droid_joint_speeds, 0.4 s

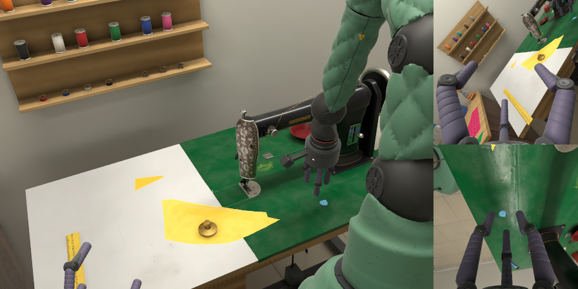R joints 63 5 23 125 104 -10 -59, 192 -497 84, 4 -11 -99, 93 -35 7, 44. L joints 17 24 29 109 80 68 -3, 459 26 268, 22 -97 -7, -94 -19 -29, 102. Torso joints 238. Camera 119 334 793, 32 -75 -58, -93 -35 -6

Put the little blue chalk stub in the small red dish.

[0.15, 0.51, -0.60, 0.15, 0.64, 0.02, -1.14, 0.57, 0.00, 0.00, 0.00, 0.00, 0.00, 0.00, 0.00, 0.00, 0.000]
